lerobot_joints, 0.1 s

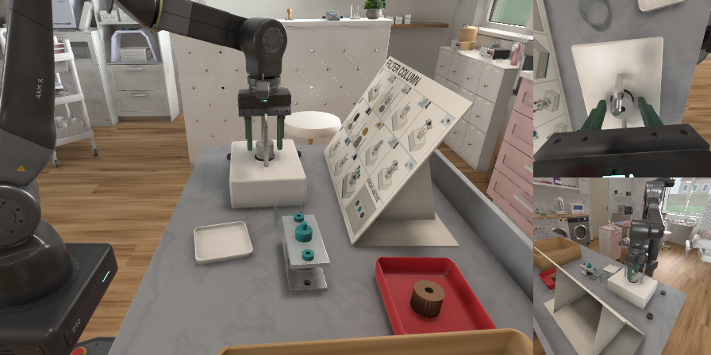R joints -33 31 76 0 73 -62, 521 226 107, -1 0 -100, -100 -9 1, 56. Torso joints 360. Base. Camera 547 -520 413, -3 88 -47, 100 2 -2
{"j1.pos": -33.3, "j2.pos": 31.1, "j3.pos": 75.9, "j4.pos": 0.2, "j5.pos": 73.3, "j6.pos": -61.9, "grip.pos": 51, "t1.pos": 359.7, "forward.pos": 0.0, "left.pos": 0.0, "turn_left.pos": 0.0}

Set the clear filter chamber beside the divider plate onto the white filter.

{"j1.pos": -33.3, "j2.pos": 29.4, "j3.pos": 72.6, "j4.pos": 0.1, "j5.pos": 78.2, "j6.pos": -61.9, "grip.pos": 51, "t1.pos": 359.8, "forward.pos": -0.2, "left.pos": 0.1, "turn_left.pos": 0.0}
